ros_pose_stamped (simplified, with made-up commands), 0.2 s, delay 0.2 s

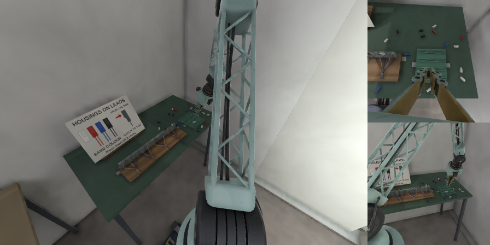R 568 -642 128, 39 -3 -92, -11 -99 -1, 10. Camera 35 145 820, 49 -58 -65, -76 -64 0
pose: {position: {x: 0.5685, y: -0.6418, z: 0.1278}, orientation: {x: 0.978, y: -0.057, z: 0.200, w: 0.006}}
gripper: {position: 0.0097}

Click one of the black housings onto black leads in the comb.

pose: {position: {x: 0.6112, y: -0.5746, z: 0.1431}, orientation: {x: 0.993, y: -0.022, z: 0.104, w: -0.043}}
gripper: {position: 0.0000}
